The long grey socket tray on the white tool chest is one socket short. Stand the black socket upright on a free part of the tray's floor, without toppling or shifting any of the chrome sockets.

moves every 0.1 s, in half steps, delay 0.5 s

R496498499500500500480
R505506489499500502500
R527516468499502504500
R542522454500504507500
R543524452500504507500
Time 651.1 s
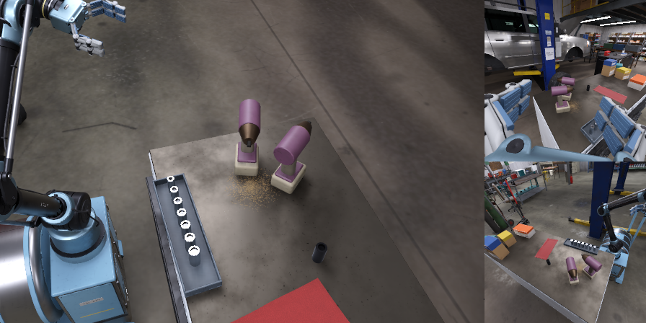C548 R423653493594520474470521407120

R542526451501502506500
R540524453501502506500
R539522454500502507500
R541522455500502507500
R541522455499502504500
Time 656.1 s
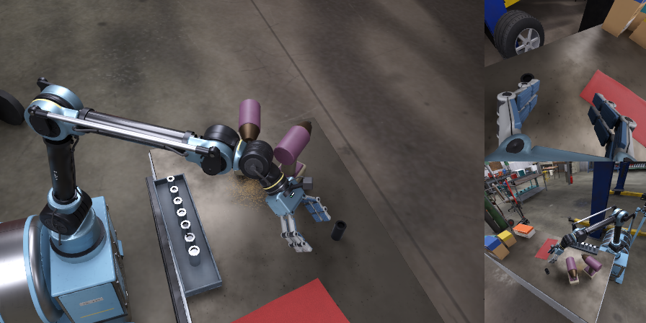C548 R556732393562567459445500416100

R568522535510488517486
R561536518506494509500
R545542502503498502490
R528536495
R517526493
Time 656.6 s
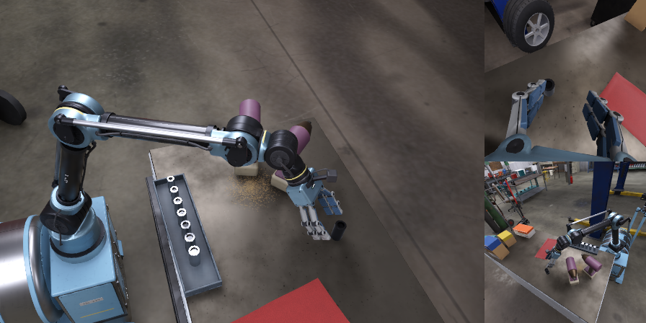C548 R568732403554579471453500412078

hold
R500502497
R497496498
hold
hold
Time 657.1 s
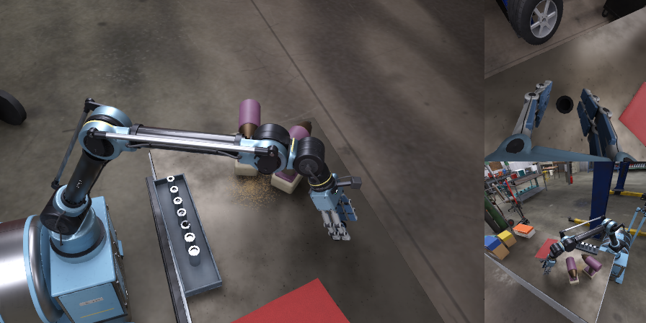C548 R581741406550583476456500410058

hold
R497498500500500500460
R497498500500500500460
R498496499500500500460
R498496499500500500474
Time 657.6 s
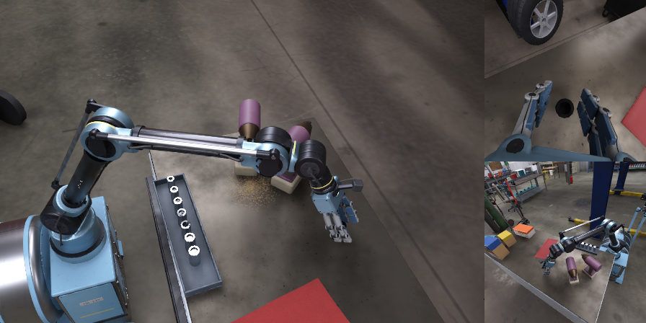C548 R582743405550583476456500410058

hold
hold
R494486498
R488468496
R479444492
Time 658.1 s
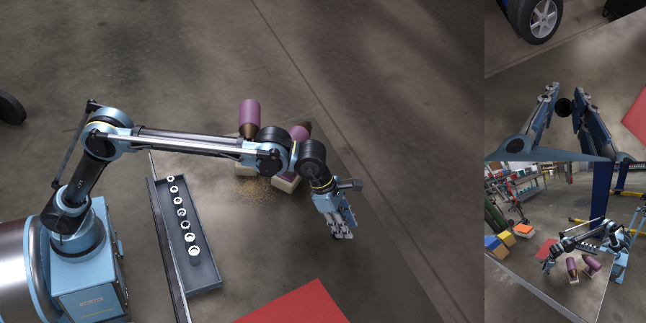C548 R582743405550583476456500410031

R468422487500504500500
R451414480498508499500
R433422473498512499500
R416440466498514499500
R406464463500514500500
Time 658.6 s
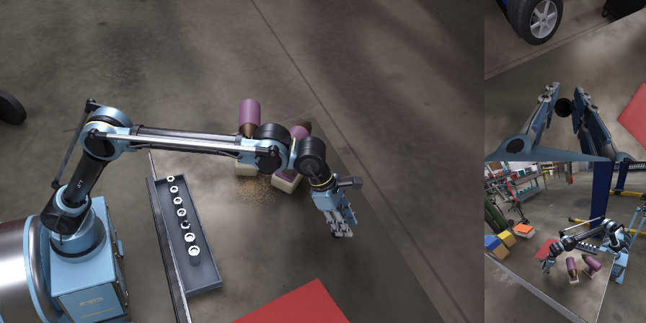C548 R581738405550583476456500410031

R400482462500514500500
R398492460500514500500
R397494459500514500500
R397496459500514503500
R397496459500514503500
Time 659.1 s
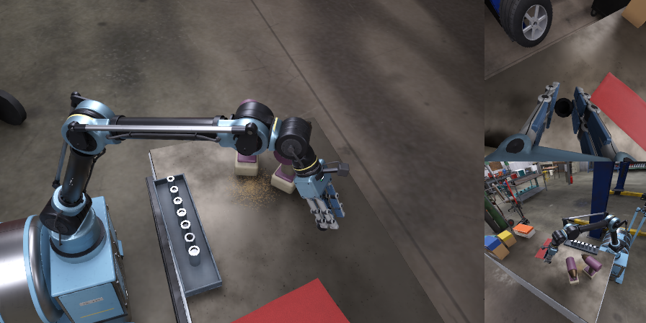C548 R564720398548583471448500415031

R397496459499514502500
R397496459500514500500
R397496459502516501500
R397496459500516503500
R397498459499514502500
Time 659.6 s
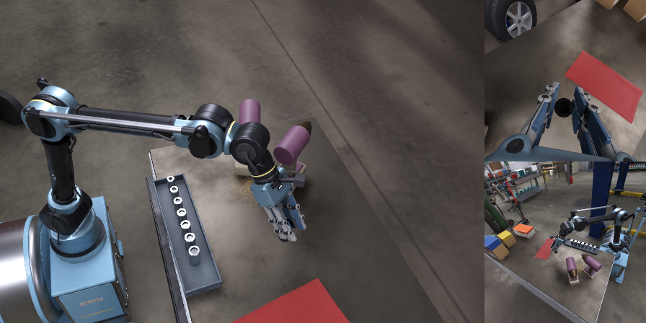C548 R537719388544583465437500422031

R399500459500514500500
R401502460500514500500
R416506466499510502500
R437510475
R462510485
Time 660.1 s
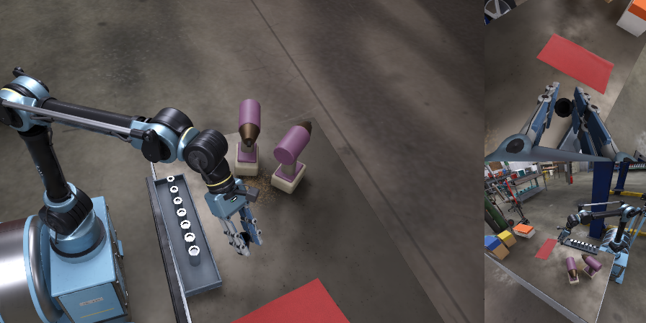C548 R509719377539583460428500431031

R481504492
hold
hold
hold
hold
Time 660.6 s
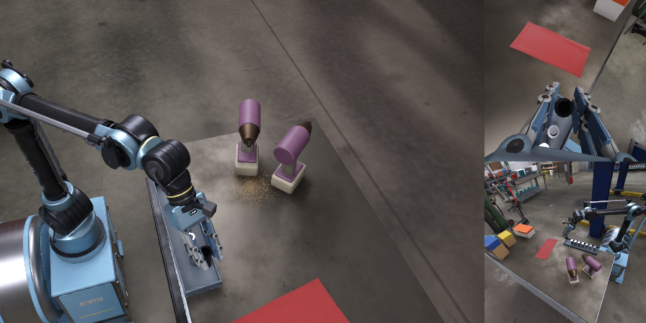C548 R488721369536583456422500437031

hold
R498498499
hold
hold
hold
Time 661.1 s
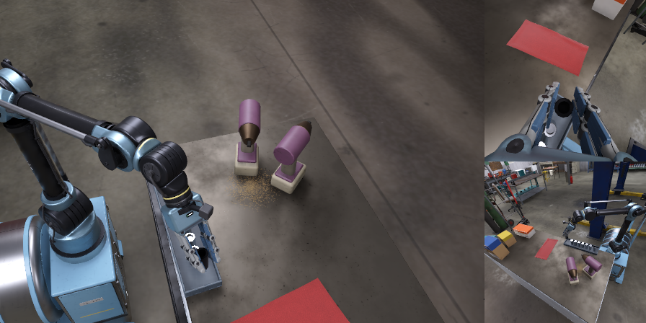C548 R487722369535583456422500437031

R493518500
R488542499
R487556501503500500500
R490558500
R493552500
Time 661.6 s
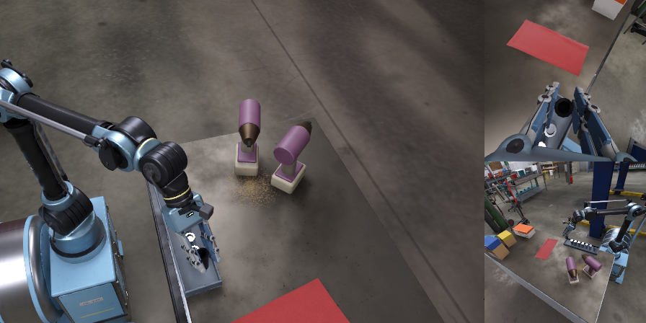C548 R487722369535583456422500437031

R494542498
R496530499
R496518499
R497508500
hold
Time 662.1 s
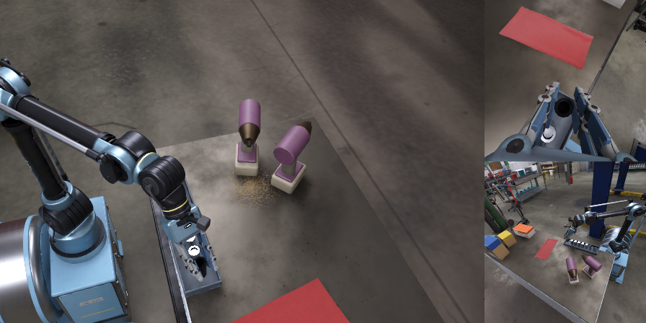C548 R485735369536583457422501437031

hold
hold
R497498498500500500512
hold
hold
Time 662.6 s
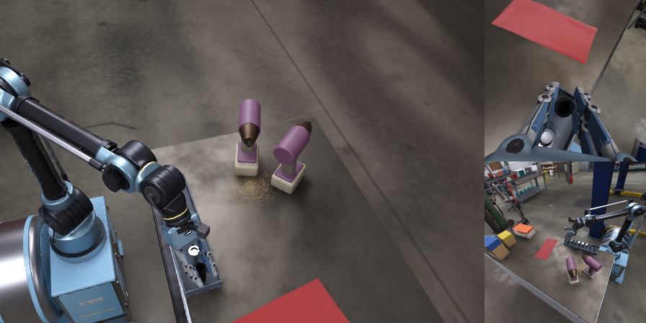C548 R485742369535583457422501437031

hold
R496490502
R491478506
R485462514
R481444521
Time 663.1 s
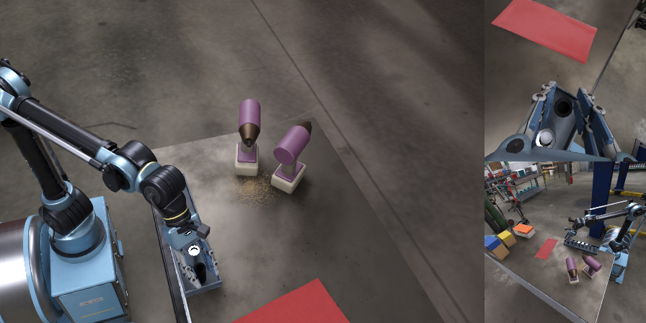C548 R485742369535583457422501437043

R476428524500500500537
R474420526
R474416526
R476416524
R478424521
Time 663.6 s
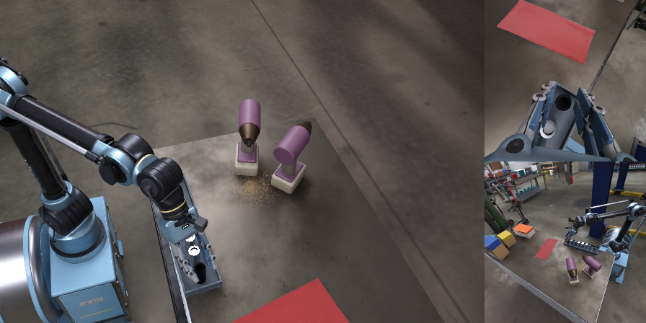C548 R483736372535583457422501437043

R484440516
R489462509
R493484503
hold
hold
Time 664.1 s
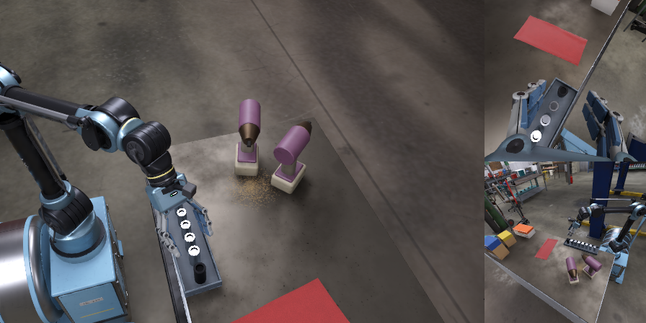C548 R477714379535583457422500437080

hold
hold
hold
hold
hold
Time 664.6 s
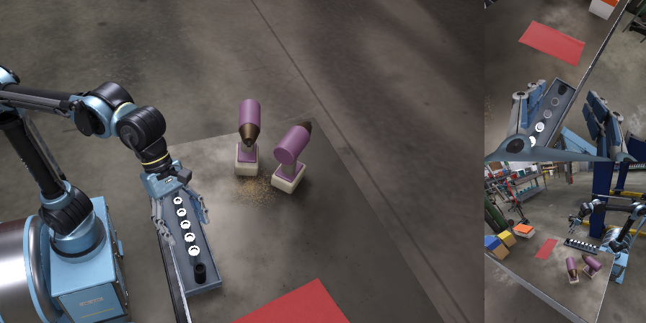C548 R475708381535583457422501437080

hold
hold
hold
hold
hold
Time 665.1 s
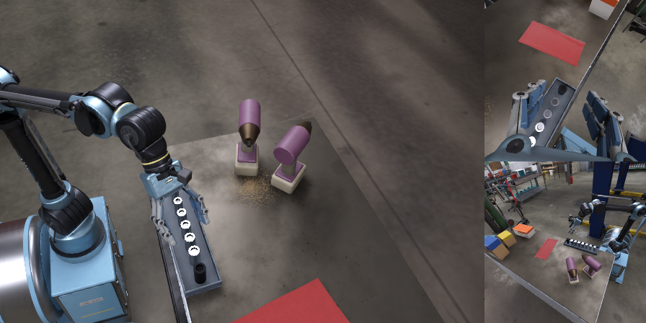C548 R475708381535583457422501437080

hold
hold
hold
hold
hold
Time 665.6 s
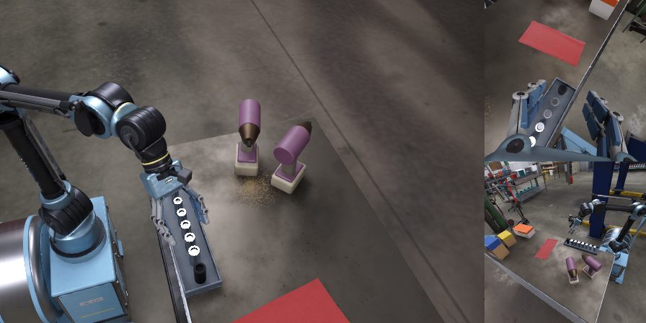C548 R475708381535583457422501437080

hold
hold
hold
hold
hold
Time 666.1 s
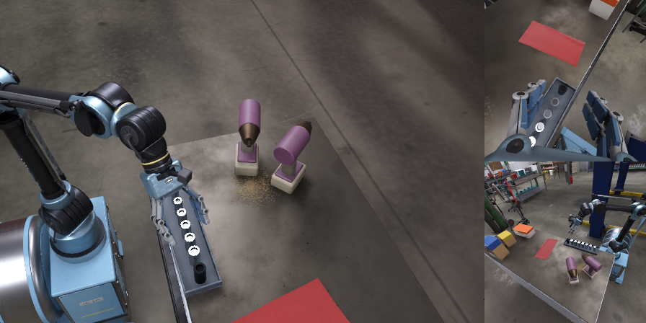C548 R475708381535583457422501437080

done
